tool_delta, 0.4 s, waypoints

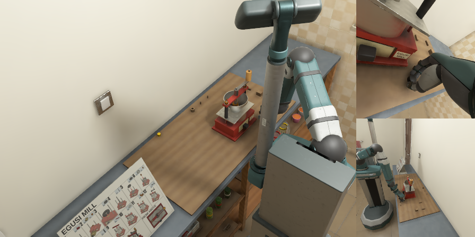R 345 1349 1284, 0 100 0, -14 0 99, 20, tips 16 29 125, 24 64 126, 6 64 125. Base. Camera 1378, -6 71 70, 100 8 0

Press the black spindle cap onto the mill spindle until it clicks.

R500501501500500500481t502520494i498490497m500491497 B500500500
